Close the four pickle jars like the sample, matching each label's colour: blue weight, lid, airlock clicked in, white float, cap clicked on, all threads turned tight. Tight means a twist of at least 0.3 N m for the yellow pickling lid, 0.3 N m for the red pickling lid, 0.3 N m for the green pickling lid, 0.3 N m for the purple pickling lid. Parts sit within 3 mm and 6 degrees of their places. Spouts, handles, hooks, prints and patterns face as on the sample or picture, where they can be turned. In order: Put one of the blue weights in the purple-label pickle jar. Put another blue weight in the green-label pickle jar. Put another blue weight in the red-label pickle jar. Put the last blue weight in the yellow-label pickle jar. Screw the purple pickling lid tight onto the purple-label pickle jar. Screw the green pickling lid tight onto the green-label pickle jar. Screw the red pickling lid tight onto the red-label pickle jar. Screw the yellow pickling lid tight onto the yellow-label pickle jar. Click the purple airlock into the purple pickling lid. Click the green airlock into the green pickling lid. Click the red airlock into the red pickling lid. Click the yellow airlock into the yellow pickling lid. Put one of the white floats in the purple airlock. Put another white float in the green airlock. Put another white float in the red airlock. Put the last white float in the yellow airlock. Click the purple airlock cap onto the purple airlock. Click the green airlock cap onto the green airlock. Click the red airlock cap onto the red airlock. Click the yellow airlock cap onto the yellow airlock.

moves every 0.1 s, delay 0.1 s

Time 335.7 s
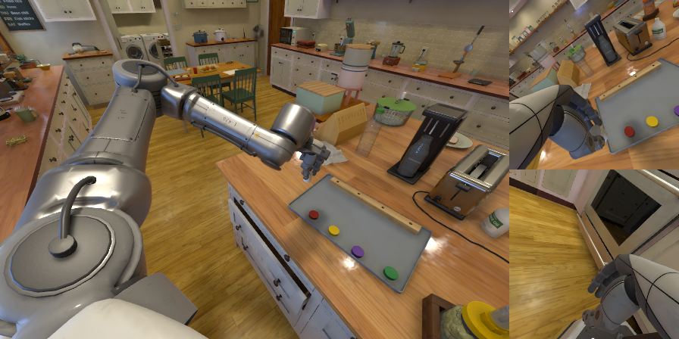C540 R555784168500600500478500403030t515528634i525574635m506574635r489574631e568650188 L541601365501600501433501426016t516464634i525433635m506432635r489453560e436537361 E535540

Lt500482494
L500500500t500482494
Lt500482494
Lt500482494
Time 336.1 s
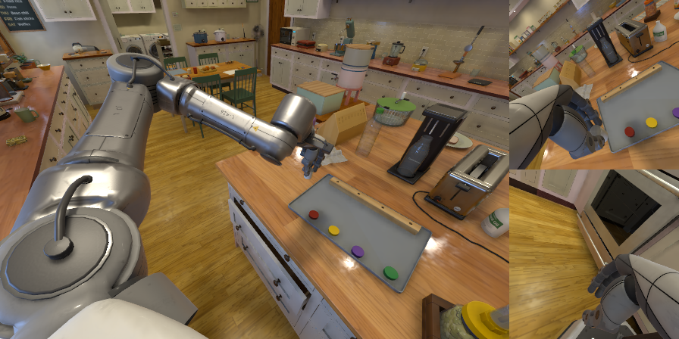C540 R555784167500600500478500403030t515528634i525574635m506574635r489574631e568650188 L541598364501600501434501425016t516464634i525433635m506432635r489453560e436535361 E535540

Lt500482494
L499499498t500482494
Lt499482494
Lt499482494
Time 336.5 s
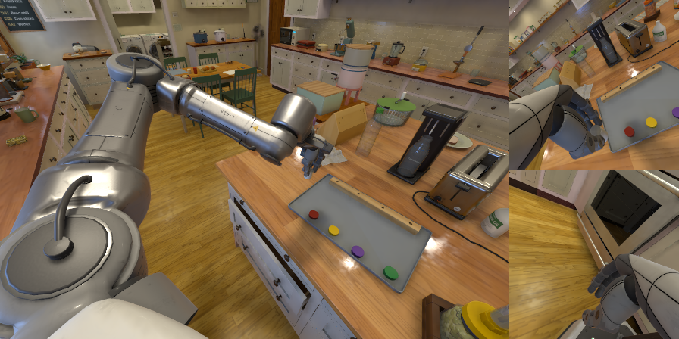C540 R555784167500600500478500402030t515528634i525574635m506574635r489574631e568650188 L541598364501600501434501425016t516464634i525434635m506432635r489453560e436535361 E535540

Lt499482494
L500499498t499482494
Lt499482494 B499498497
Lt499482494 B498490486
Lt499482494 B495479471
Lt499482494 B492468456
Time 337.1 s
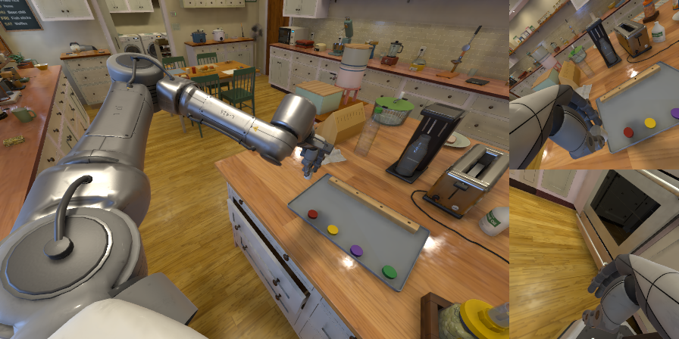C540 R556784167500600500478500403030t515528634i525574635m506574635r489574631e569650187 L541598363501600500434501425016t516464634i525434635m506432635r489453560e437535360 E535540

Lt499482494 B489459443
Lt498482494 B487451433
Lt498482494 B485447427
Lt498482494 B484445424
